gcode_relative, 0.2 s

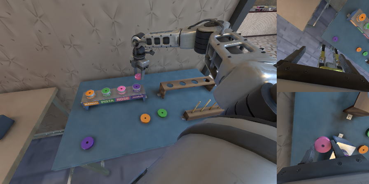R 524 -345 115, 1 0 -100, -99 -10 -1, 52. L 357 188 351, 0 0 -100, 0 -100 0, 110. Base. Head -35 46. Camera 106 -46 494, 57 -40 -72, -57 -82 0

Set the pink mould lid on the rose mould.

T1 G91 G1 X-10.1 Y47.1 Z17.8 A0.2 B0.3 C-0.1 S42.1
